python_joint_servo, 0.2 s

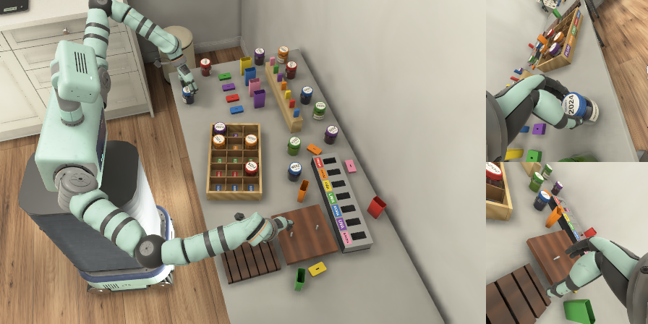R joints 78 64 -48 58 116 -78 0, 674 -358 984, 0 0 -100, 87 50 0, 72, tips 12 -3 105, 18 81 105, 3 82 105. L joints 22 117 -33 121 146 -35 -42, 400 357 918, 0 0 -100, -64 77 0, 39, tips 13 -12 104, 18 -65 105, 3 -62 105. Torso joints 199. Base. Camera 520 -878 2158, 5 56 -82, 100 -9 0
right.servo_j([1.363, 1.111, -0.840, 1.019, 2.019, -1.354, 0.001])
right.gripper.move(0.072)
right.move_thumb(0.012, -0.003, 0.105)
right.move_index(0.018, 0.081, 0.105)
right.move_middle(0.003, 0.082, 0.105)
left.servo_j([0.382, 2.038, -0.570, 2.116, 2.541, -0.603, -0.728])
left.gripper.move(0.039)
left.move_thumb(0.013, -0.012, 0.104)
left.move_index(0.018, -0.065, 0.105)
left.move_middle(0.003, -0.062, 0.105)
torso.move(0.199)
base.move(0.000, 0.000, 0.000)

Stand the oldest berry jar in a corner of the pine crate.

right.servo_j([1.363, 1.112, -0.840, 1.020, 2.019, -1.354, 0.001])
right.move_thumb(0.013, -0.003, 0.105)
right.move_index(0.018, 0.082, 0.105)
right.move_middle(0.004, 0.082, 0.105)
left.servo_j([0.388, 2.047, -0.573, 2.118, 2.555, -0.606, -0.733])
left.gripper.move(0.024)
left.move_thumb(0.014, -0.026, 0.102)
left.move_index(0.017, -0.054, 0.104)
left.move_middle(0.003, -0.056, 0.103)
